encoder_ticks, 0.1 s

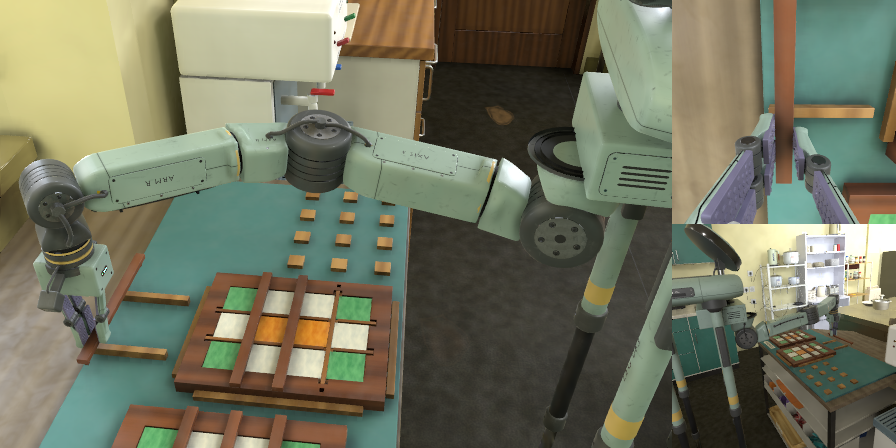R joints 8 99 -95 48 -80 93 -54, 881 185 834, 0 -1 -100, -100 -7 0, 15. Torso joints 583. Base. Camera 401 808 1557, 15 -79 -60, -98 -18 0
2144,3177,971,2598,1135,3105,1430,15,583,0,0,2048

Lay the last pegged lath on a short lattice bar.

2182,3194,982,2676,1145,3111,1471,0,583,0,0,2048
